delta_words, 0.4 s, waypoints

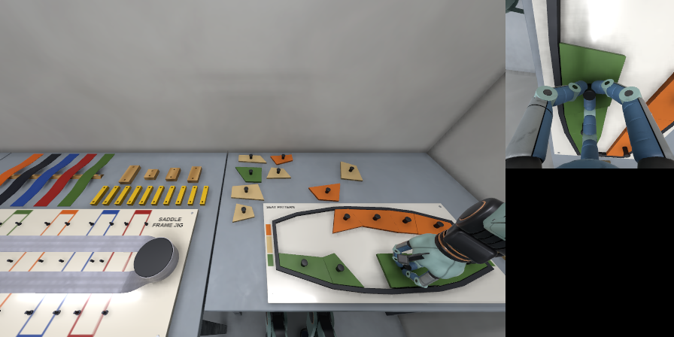R 427 527 128, 2 100 0, 37 -1 93, 9, tips 0 -12 146, 10 6 146, -11 6 146. Base. Head 0 46. Camera 562, 0 72 69, 100 0 0

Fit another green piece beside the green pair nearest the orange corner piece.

R right 2 down 5 near 2 tipaway 0 close 9t500500500i499500499m501499499 B500500500
